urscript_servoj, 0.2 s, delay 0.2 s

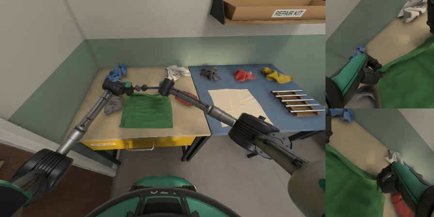R joints 56 14 -66 77 10 -66 62, 616 0 808, 15 0 -99, 99 0 15, 0, tips 15 48 121, 21 56 126, 4 53 124, -13 50 122, -27 52 109. L joints 31 26 -27 91 13 -61 29, 614 201 806, 15 0 -99, -99 -1 -15, 0, tips 15 -48 121, 22 -58 126, 4 -55 125, -13 -51 122, -28 -53 109. Torso joints 255. Base. Head 0 46. Camera 128 0 1300, 61 0 -79, 0 -100 0
servoj([0.9809, 0.2489, -1.1459, 1.3480, 0.1819, -1.1537, 1.0836]) # right
rq_move(255) # right
set_thumb([0.015, 0.048, 0.121]) # right
set_index([0.021, 0.056, 0.126]) # right
set_middle([0.004, 0.053, 0.124]) # right
set_ring([-0.013, 0.050, 0.122]) # right
set_little([-0.027, 0.052, 0.109]) # right
servoj([0.5456, 0.4546, -0.4708, 1.5825, 0.2328, -1.0593, 0.5058]) # left
rq_move(255) # left
set_thumb([0.015, -0.048, 0.121]) # left
set_index([0.022, -0.058, 0.126]) # left
set_middle([0.004, -0.055, 0.125]) # left
set_ring([-0.013, -0.051, 0.122]) # left
set_little([-0.028, -0.053, 0.109]) # left
set_torso([0.255])
set_base([0.000, 0.000, 0.0000])
set_head([0.0002, 0.8029])

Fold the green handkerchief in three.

servoj([0.9847, 0.2893, -1.1631, 1.4399, 0.1452, -1.1799, 1.1237]) # right
rq_move(253) # right
set_thumb([0.018, 0.067, 0.111]) # right
set_index([0.020, 0.039, 0.118]) # right
set_middle([0.004, 0.049, 0.122]) # right
servoj([0.5159, 0.4950, -0.4700, 1.6713, 0.2119, -1.0583, 0.5468]) # left
set_thumb([0.019, -0.066, 0.111]) # left
set_index([0.020, -0.040, 0.118]) # left
set_middle([0.005, -0.048, 0.122]) # left
set_base([0.000, 0.000, -0.0001])
